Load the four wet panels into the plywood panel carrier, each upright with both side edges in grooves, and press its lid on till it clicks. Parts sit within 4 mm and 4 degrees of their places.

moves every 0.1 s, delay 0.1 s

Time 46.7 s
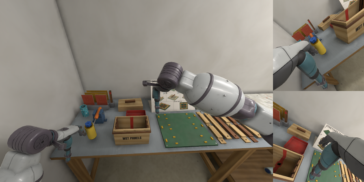C530 R530593372501600500510500600119t521486652i530630654m506630655e627573298 L414635334500600501491501400119t521513652i530370654m506370654e387653225

hold
Ri499500500m500498500
Ri497500500m500476498
Ri494500500m501446482
Ri493500499m502433454
Rm502451448
Rm502479463
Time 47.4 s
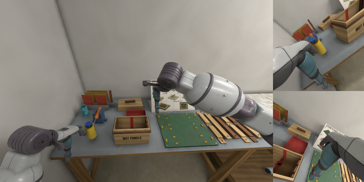C530 R530593372501600500510500600085t521486652i522626654m508557606e627573298 L414635334500600501491501400119t521513652i530370654m506370654e387653225

hold
Rm501498492
Ri499499500m500500494
Rt500503501i499496500 L502501497500501498500
Rt500507501i500493500 L505503492499503496500
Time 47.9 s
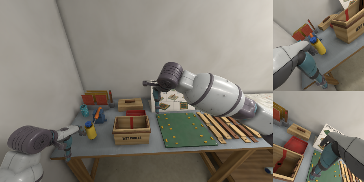C530 R530593372501600500510500600079t521488652i521619656m508555593e627573298 L414635334502600500490501400119t521513652i530370654m506370654e388654224

Rt500510501i500493499 L509505485498506492500
Rt500511501i500493499 L513507478497508488500
Rt500510500i500493499 L518508474497509486500
Rt500510500i500492500 L523508474496510485500
Rt500511500i500490500 L530507475495511485500e518507484
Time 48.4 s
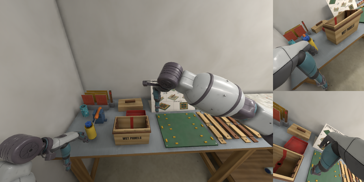C530 R530593372500600500510500600056t522504653i522608655m508555593e627573298 L424639322522597493474499403119t521513652i530370654m506370654e393656214

Rt500511500i500489500 L536506477494512485500e513504487
Rt500511500i500489500 L543505479494512486500e496497488
Rt500510500i500489500 L547504481493512487500e494497493
Rt500510500i501489500 L550503483493511489500e506503502
Rt500509500i501489500 L553500486494511490500e517508509
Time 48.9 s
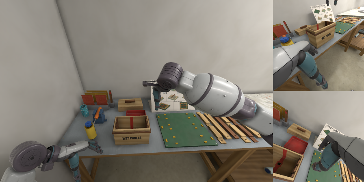C530 R530593372501600500510500600032t522520653i522590655m508555593e627573298 L448641310539589476454496411119t521514652i530370654m506370654e396657210

Rt500510500i501495500 L555499489494510491500e520509513
Rt500510500i500495500 L556498492495509492500e505504516
Rt500501499i500496499 L556497493496508494500e497500519
Rt501509498i502486497m500500497 L555497493496508496500e505503523
Rt500501500i500499500m500499500 L555495494497508497500e520508526
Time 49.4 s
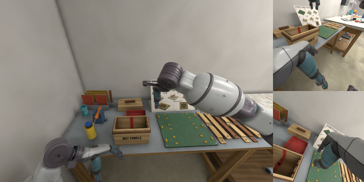C530 R530593372501600500510500600015t522531652i524578653m508555591e627573298 L477639304543582462440494420119t521514652i530370654m506370654e400659219

Rt500503500m500500501 L557495495498507498500e528509527
Rt500501500i500501501m500500501 L557495496499506499500e529509527
Rt501512497i502489497m500500497 L554494496500506501500e529507527
Rt500499500i500501500m500500501 L544495496501505501500e525505522
Rt499498501m500500501 L532496497502503501500e520504515
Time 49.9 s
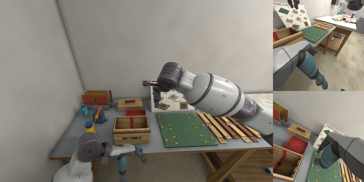C530 R530594372501600500510500600010t522536652i524578653m508554592e627573298 L502637301537582456432493427119t521514652i530370654m506370654e414663232

L518499498
Ri499503501 L507499499501500500500
L501499500
hold
L500500500
B500500504
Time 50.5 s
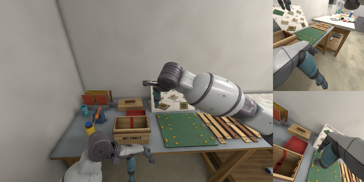C530 R530593372501600500510500600016t521532653i523583655m509554593e627573298 L505636301537582457431493427119t521514652i530370654m506370654e417663234

B499501514
B498502527
B496503541
B495503554
B494504564
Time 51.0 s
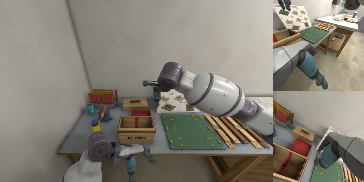C530 R530594372500600500509500600016t521532653i523583655m509554593e624573300 L505636301537582457432493427119t521514652i530370654m506370654e416663232

B494504571
B493504576
B493504578
B493504578
B494504574
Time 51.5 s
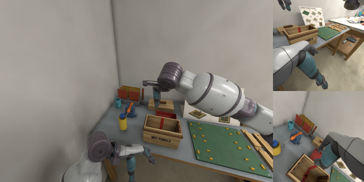C530 R530593372501600500510500600016t521532653i523583655m509554593e627573298 L505636301537582457432493427119t521514652i530370654m506370654e417663234

B494504568
B495504560
B496503549
B497502537
B498501523
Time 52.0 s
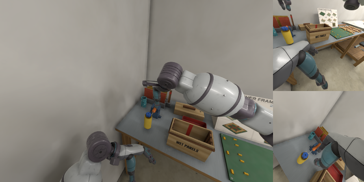C530 R530593372501600500510500600016t521532653i523583655m509554593e626573299 L505636301537582457432493427119t521514652i530370654m506370654e417664233

hold
hold
R502500501 B500500500
R506502507500501500500
R512503515500503500500
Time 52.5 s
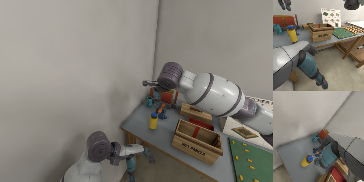C530 R531594373501600500510500600016t521532653i523583655m509554593e627573298 L505636301537582457432493427119t521514652i530370654m506370654e417663234

R522504525500506500500
R530505533500507500500
R535507538500508500500
R536507540501509500500e504497498
R536507541501509500500e502496499
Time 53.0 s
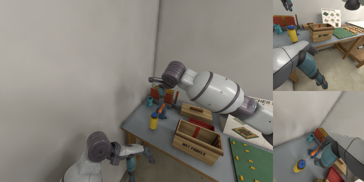C530 R546597389501600499523501597016t521532653i523583655m509554593e629573296 L505636301537582457432493427119t521514652i530370654m506370654e417663234

R535506541501509500500e500498501
R535507540501508500500e497499502
R536508540501508500500e496500504
R536506541501509500500e494498506
R536508541501509500500e492498508
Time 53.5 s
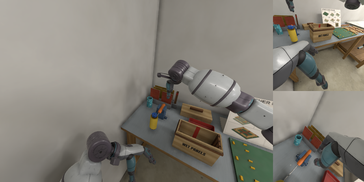C530 R564600408500600499536501593016t521532653i523583655m509554593e627572298 L505636301537582457432493427119t521514652i530370654m506370654e417664234

R536508541501509500500
R536507540502509499500
R535507540502509499500
R535506540501508499500
R534506539501508500500e481492515
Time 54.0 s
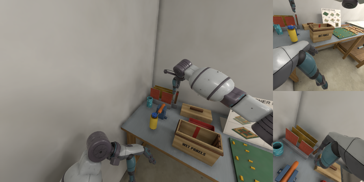C530 R583604428500600499550501587016t521533653i523583655m509554593e620571305 L505636301537583457432493427119t521514652i530370654m506370654e417663234

R531507536501508500500e481491515
R524504529502506499500
R516504519502504499500
R507501510
R503499503501501499500
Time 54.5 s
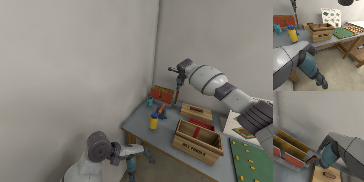C530 R596607442499600499559501581016t521533653i523583655m509554593e612568310 L505636301537582457432493427119t521514652i530370654m506370654e417663234

R500500500
hold
hold
hold
R500506498
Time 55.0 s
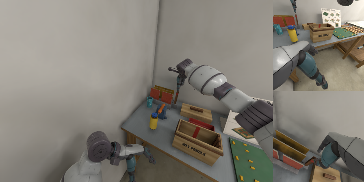C530 R597607442500600500559500581016t521533653i523583655m509554593e612568311 L505636301537582457432493427119t521514652i530370654m506370654e417663234

R500513496
R500518496
R500518498
R500517499
R500517500
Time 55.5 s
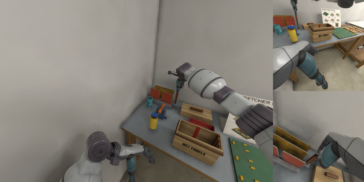C530 R597615441500600500559500581016t521533653i523583655m509554593e613572309 L505636301537582457432493427119t521514652i530370654m506370654e417663234

R500517500
R500514500
R500508500
hold
hold
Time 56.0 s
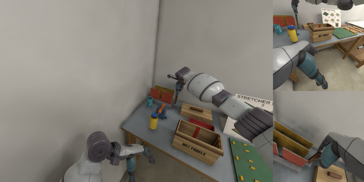C530 R597620441500600500559500581016t521533653i523583655m509554593e613575309 L505636301537582457432493427119t521514652i530370654m506370654e417664234

hold
Rt500504500i500496500
Rt500506500i501494500
Ri501494500
Rt500504500i501494500
Rt500504500i501495500
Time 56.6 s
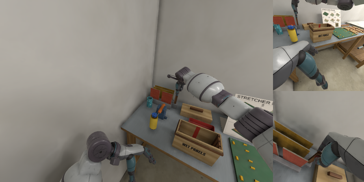C530 R596620441500600500559500581007t522538653i524577655m509554593e613575309 L505636301537582457432493427119t521514652i530370654m506370654e417663234

Rt500504500i501494500
Rt500504500i501494500
Rt500502499i500496499
Rt501508498i501492497m500500497
Rt501513496i501488495m500499496
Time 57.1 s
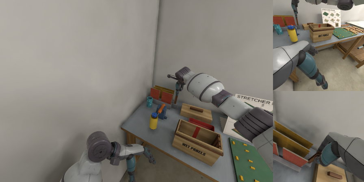C530 R597620441500600500559500581003t521540653i524572655m509554591e613575309 L505636301537582457432493427119t521514652i530370654m506370654e417663234

R500495500t501514495i502487495
R500484500t501515496i502486496m500500496
R500469500t502514496m500500496e503483502
R500455499m500500496e504477503
R500446497i502486495m500500496e504475502
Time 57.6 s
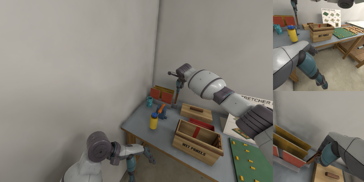C530 R597606441500600500559500581001t521541653i524572655m509554585e614569309 L505636301537582457432493427119t521514652i530370654m506370654e417663234

R500443493e505476501
R499445484500499500500m500500496e512479495
R499453470e521485487
R499465457m500501497e530493479
R499476448e534499474
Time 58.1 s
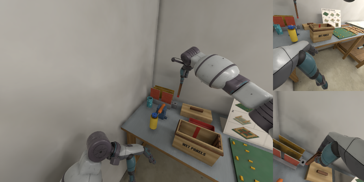C530 R596583430501600501558499581002t521541653i524572655m509554581e623560304 L505636301537582457432493427119t521514652i530370654m506370654e418663234

R498489444e535504470
R498495442m500501498e534505468
R498499441e532506467
R497502441498499501500e530506466
R497502441e528503466
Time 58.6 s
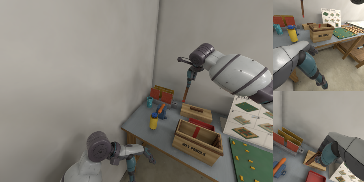C530 R593580397501600502558498582002t521541653i524572655m509556578e640563287 L505636301537582457432493427119t521514652i530370654m506370654e417664234

R498501440e527502466
R498502440e525501466
R498502441e523500466
R497501441e522497465
R497502441e521496464
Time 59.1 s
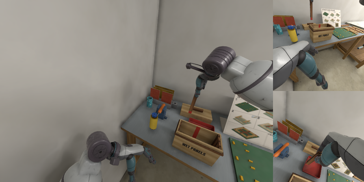C530 R591580366500600502558498582002t521541653i524572655m509556578e652563268 L505636301537582457432493427119t521514652i530370654m506370654e417663234

R498502441e519495464
R498502443498499500500e518493464
R498502451
R498502464
R499501479
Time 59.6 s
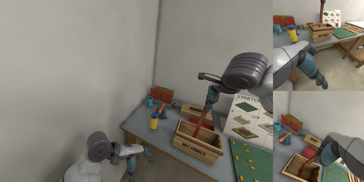C530 R590580344501600501557499582002t521541653i524572655m509556578e660560252 L505636301537582457432493427119t521514652i530370654m506370654e417664234

R499501492
hold
hold
Rt503514496i502487495
R500503499500501500500
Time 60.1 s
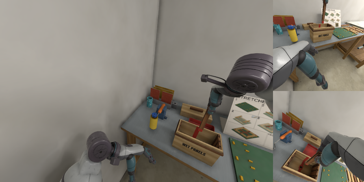C530 R590581341500600500557500582002t521541653i524572655m509556578e661560250 L505636301537582457432493427119t521514652i530370654m506370654e417663234

R499509499502503500500
R499520499503504500500
R499532499502503500500
R499540499501502500500
R500544500
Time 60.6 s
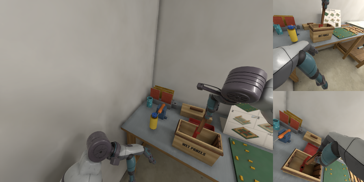C530 R589595341501600503561497579002t521541653i524572655m509556578e661564248 L505636301537582457432493427119t521514652i530370654m506370654e417663234

R500544500e502509491
R500543500e501508492
R500536500
R500526500
R500517500
